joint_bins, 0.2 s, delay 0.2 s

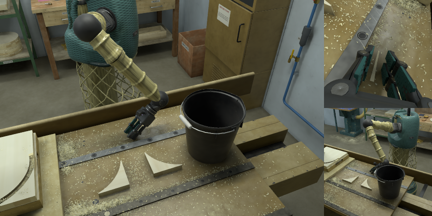R joints 133 52 4 111 89 83 168, 498 -636 31, -45 -58 -68, -79 61 -1, 28. Torso joints 710. Camera 1071 -1538 1052, -32 71 -63, 91 40 0

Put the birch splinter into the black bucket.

128 128 128 128 128 128 128 4 128
